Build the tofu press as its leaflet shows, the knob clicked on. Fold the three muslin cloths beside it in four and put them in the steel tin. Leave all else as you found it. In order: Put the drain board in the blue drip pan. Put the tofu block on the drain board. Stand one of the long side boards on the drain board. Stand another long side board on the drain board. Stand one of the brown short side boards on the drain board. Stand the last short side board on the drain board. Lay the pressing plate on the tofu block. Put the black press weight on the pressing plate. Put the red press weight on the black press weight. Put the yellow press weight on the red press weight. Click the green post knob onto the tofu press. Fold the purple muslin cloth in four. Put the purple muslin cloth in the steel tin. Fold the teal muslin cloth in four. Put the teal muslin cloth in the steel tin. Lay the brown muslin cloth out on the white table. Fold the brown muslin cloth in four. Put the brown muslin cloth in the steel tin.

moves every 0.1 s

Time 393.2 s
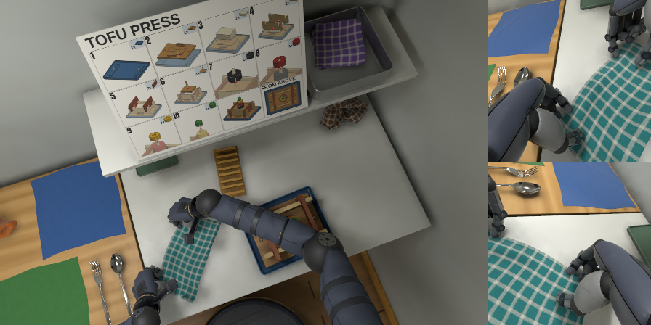C573 R459790284507595471406517531018t515524625i515570626m506544574r490540566l479539559e549721261 L445790246533594510570483430017t515475624i515430625m507457574r490460566l479461559e391714171

R502501499 L502501499
R501497500i499500500 L501497499
R501492500i499500499 L501492500
R500486500i500499499 L500485501i499500500e495492502
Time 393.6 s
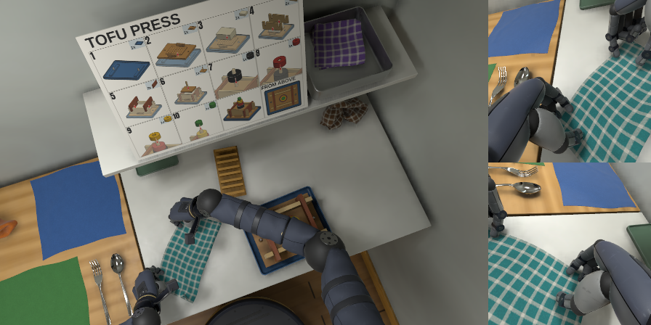C573 R459789283508595471406517531018t515524625i515570626m506544574r490540566l479539559e550721262 L446789246534594510570482430017t515475624i516431625m507457574r490460566l479461559e391714171

R500485500 L500485500e495491502
R500491500 L500491499
R500497500
hold
